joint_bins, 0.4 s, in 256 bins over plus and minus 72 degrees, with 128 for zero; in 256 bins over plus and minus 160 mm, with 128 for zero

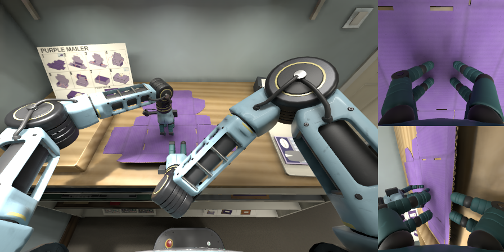R joints 107 -5 -118 124 -131 90 136, 377 36 56, 77 1 -64, -64 -2 -77, 29, tips 19 -23 109, 19 22 108, -19 22 107, -19 -23 109. L joints 86 24 -96 76 -93 81 53, 537 95 16, 2 -1 -100, 100 1 2, 34, tips 19 29 130, 19 -20 129, -19 -21 129, -19 26 130. Torso joints 652. Base. Head 0 49. Camera 125 -1 510, 66 0 -75, 0 -100 0

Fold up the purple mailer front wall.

128 128 128 128 128 128 128 64 128 128 128 128 129 129 128 129 130 128 128 128 128 128 128 128 128 128 128 86 128 128 128 128 128 128 128 128 128 128 128 128 128 128 128 128 128 128
